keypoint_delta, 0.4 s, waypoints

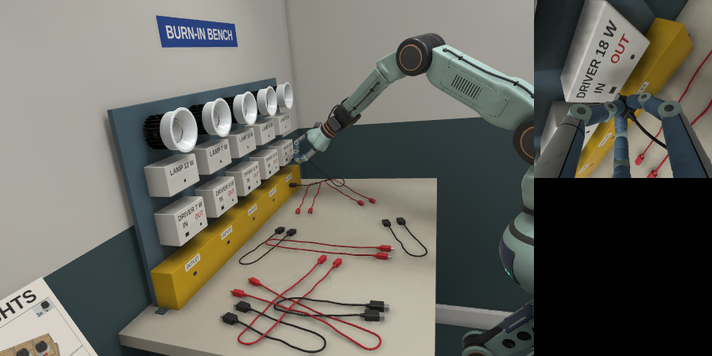R 73 337 1447, -74 60 31, 55 80 -23, 9, tips 0 -6 143, 15 5 145, -14 5 145. Base. Camera 1298, -3 27 96, 99 13 0

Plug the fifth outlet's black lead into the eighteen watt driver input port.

R488500505498496501503503499t500504498i466492475m534492475
